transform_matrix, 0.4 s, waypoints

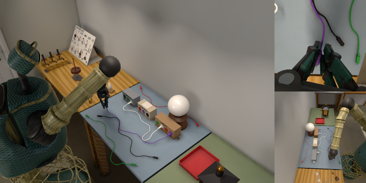R 508 143 78, 0 0 -100, -100 1 0, 11. Camera 212 -1362 1335, 28 74 -61, 92 -39 -6
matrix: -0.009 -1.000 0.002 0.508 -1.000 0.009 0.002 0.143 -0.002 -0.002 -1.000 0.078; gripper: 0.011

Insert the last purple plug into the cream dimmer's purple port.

matrix: -0.457 -0.889 0.004 0.570 -0.889 0.457 0.002 0.065 -0.004 -0.003 -1.000 0.087; gripper: 0.000
